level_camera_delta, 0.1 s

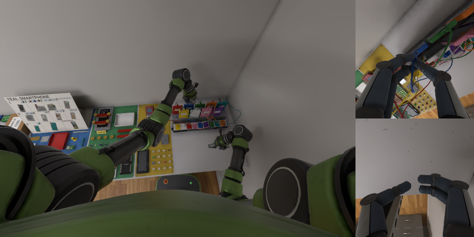R 260 850 237, 0 100 0, 100 0 10, 13, tips 0 -15 129, 12 14 131, -12 15 131. L 75 737 524, 1 98 18, 76 11 -64, 0, tips 0 5 145, 12 -9 146, -12 0 144. Base. Head 3 62. Camera 953, 0 88 47, 100 0 0

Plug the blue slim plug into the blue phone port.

R500500500500500500501t500500500i500500500m500500500 L500500500t500487494i500517492m500508496 B500500500 E500500
